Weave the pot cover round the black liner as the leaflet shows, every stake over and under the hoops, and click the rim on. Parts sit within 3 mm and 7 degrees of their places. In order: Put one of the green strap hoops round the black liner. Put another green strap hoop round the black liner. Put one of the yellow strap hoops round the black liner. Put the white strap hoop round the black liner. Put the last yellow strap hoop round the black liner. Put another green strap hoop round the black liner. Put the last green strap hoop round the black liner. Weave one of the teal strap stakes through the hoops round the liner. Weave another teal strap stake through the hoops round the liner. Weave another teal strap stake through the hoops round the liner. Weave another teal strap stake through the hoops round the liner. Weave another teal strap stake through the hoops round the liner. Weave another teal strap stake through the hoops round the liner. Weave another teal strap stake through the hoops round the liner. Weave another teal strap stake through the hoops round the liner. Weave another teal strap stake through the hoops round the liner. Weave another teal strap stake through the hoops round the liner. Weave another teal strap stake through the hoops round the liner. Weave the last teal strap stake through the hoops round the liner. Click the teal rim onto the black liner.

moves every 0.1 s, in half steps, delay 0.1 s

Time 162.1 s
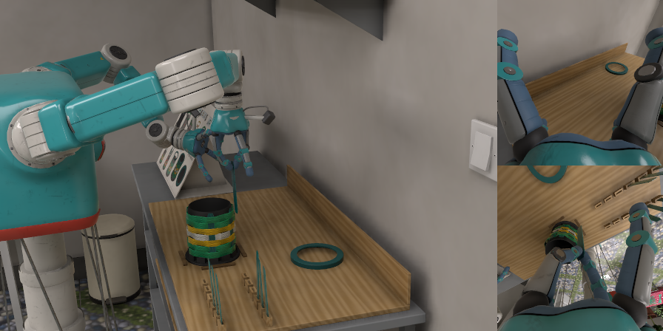C517 R485607590500600500411500455000t500495623i582500619m500506623r418500618e471548519 L480625682588514455477430432126t500594609i592500611m500406610r405500609e395570746

R477490594501486502500
R479494590500486500500e510492587
R483502567502490499500
R490512537502494499500
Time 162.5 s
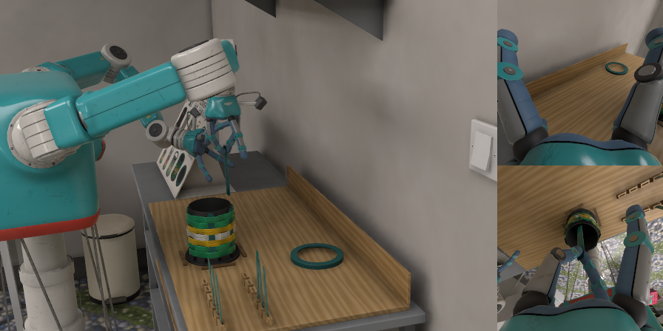C517 R481605611500600499416499446000t500495623i580500620m500506623r420500620e476547539 L480625682588514455477430432126t500594609i592500611m500406610r405500609e395570746

R495514514
hold
R497500500
hold
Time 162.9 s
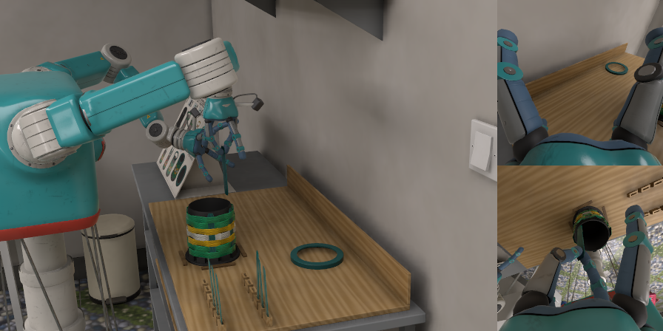C517 R480607616500600500417500444000t500495623i579500620m500506623r421500620e476548544 L480625682588514455477430432126t500594609i592500611m500406610r405500609e395570746

R499498498
hold
R500498500
R504502502500500503500
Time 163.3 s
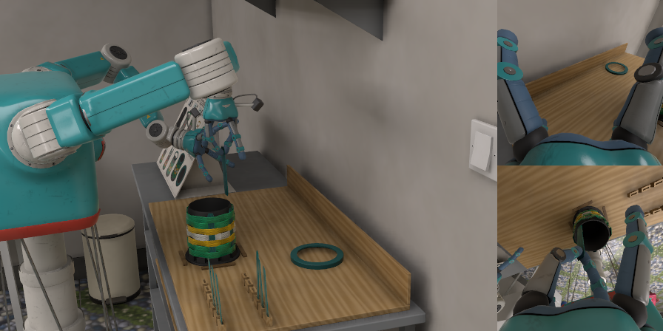C517 R480607616500600500417500444000t500495623i579500620m500506623r421500620e476548544 L480625682588514455477430432126t500594609i592500611m500406610r405500609e395570746

R508508504498500507500
R508510504496500505500
R508510504496502505500
R504514502
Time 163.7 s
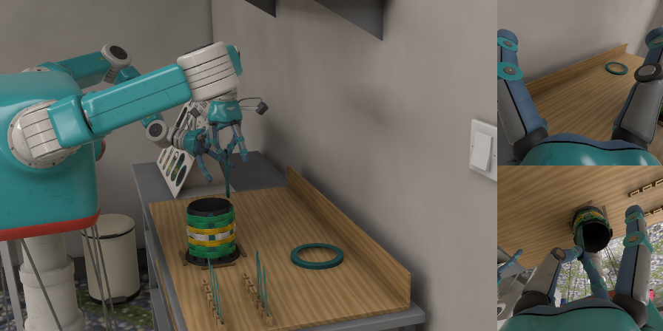C517 R482610617496600498417496444000t500495623i579500620m500506623r421500620e477550546 L480625682588514455477430432126t500594609i592500611m500406610r405500609e395570746

R500520500
R497524500502500496500
R497528500504500495500
R499528498500500500500
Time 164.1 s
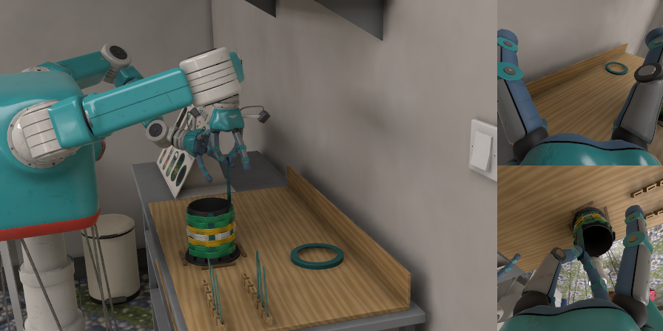C517 R482616618497600499417497444000t500495623i579500620m500506623r421500620e478553546 L480625682588514455477430432126t500594609i592500611m500406610r405500609e395570746

R499530498498500504500
R498530501500500500500
R500530500502500496500
R499530498500500500500
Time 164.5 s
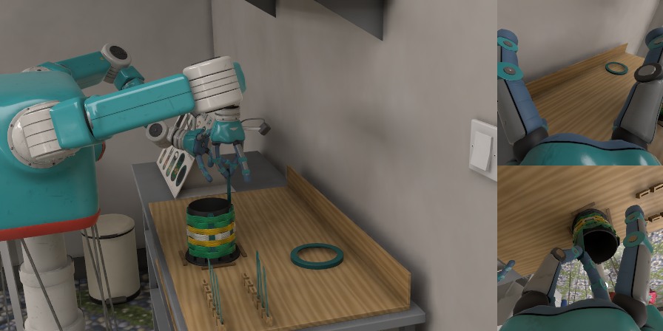C517 R482623617497600498417496445000t500495623i579500620m500506623r421500620e479557547 L480625682588514455477430432126t500594609i592500611m500406610r405500609e395570746

R497530500498500504500
R498530501500500500500
R499530498502500496500
R499528498502500499500
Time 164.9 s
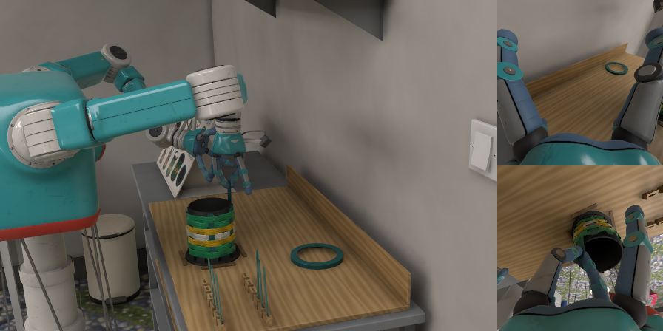C517 R482630618496600498417496444000t500495623i579500620m500506623r421500620e480560548 L480625682588514455477430432126t500594609i592500611m500406610r405500609e395570746

R497528500498500504500
R498522501
R500512500
R499504498
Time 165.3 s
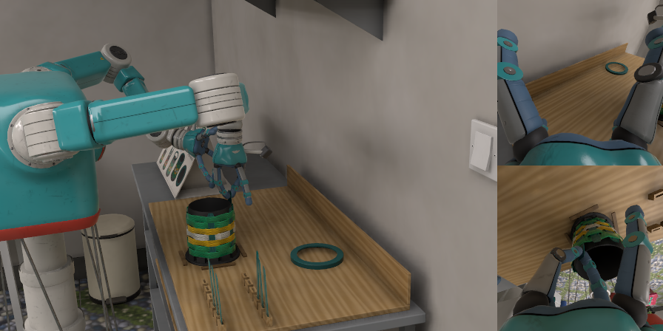C517 R482635618494600497417494444000t500495623i579500620m500506623r421500620e480564549 L480625682588514455477430432126t500594609i592500611m500406610r405500609e395570746

hold
R497498500
hold
hold
Rt500505498m500493497
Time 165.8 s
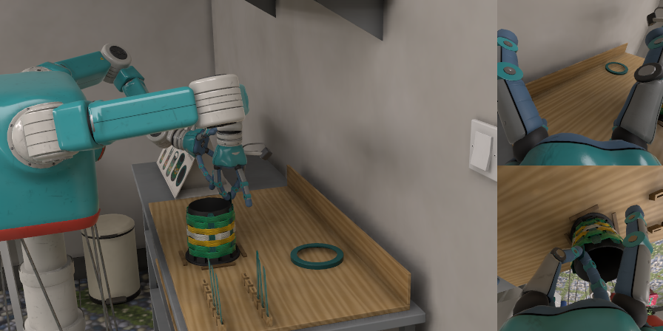C517 R482636617495600497417494445000t500495623i579500620m500506623r421500620e480564549 L480625682588514455477430432126t500594609i592500611m500406610r405500609e395570746

Rt500502499m500498499
Rt500499500m500501500
Rt500498500m500502500
Rt500497500m500504500
Rt500496500m500505500
Rt500492500i508500495m500510500r492500495
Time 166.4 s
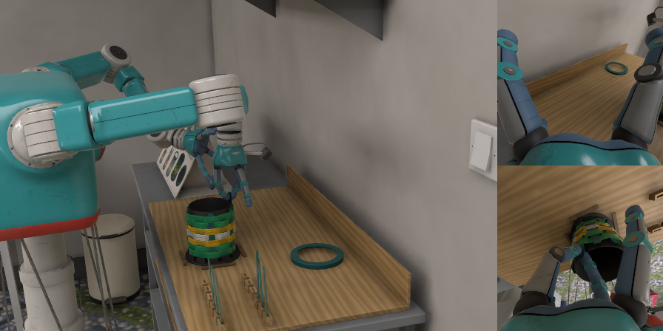C517 R482636617495600497417494444002t500493623i579500620m500508623r421500620e480564549 L480625682588514455477430432126t500594609i592500611m500406610r405500609e395570746

Ri511500493m500511500r489500493
Ri514500491m500511500r489500493
Ri510500492m500505500r489500492
Ri507500494m500500501
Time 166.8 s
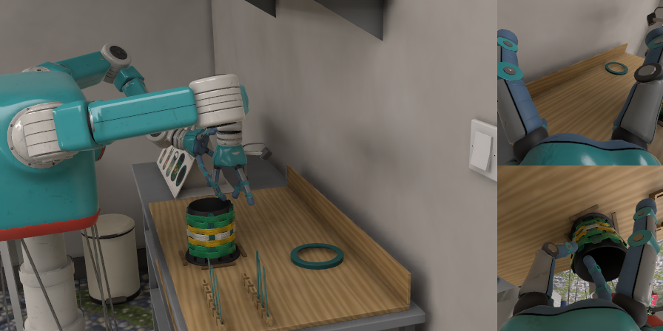C517 R482636617495600497417494445019t500485623i590500614m500518623r411500614e480564549 L480625682588514455477430432126t500594609i592500611m500406610r405500609e395570746

Ri504500496m500497501r495500495
Rm500497500r497500497
Ri502500499
hold
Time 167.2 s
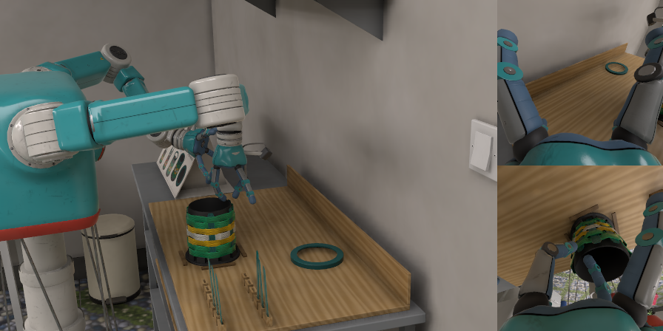C517 R482636617495600497417494445018t500485623i595500609m500516623r405500609e480564549 L480625682588514455477430432126t500594609i592500611m500406610r405500609e395570746

R499494498
R499476498
R498458491
R493464460502504499500
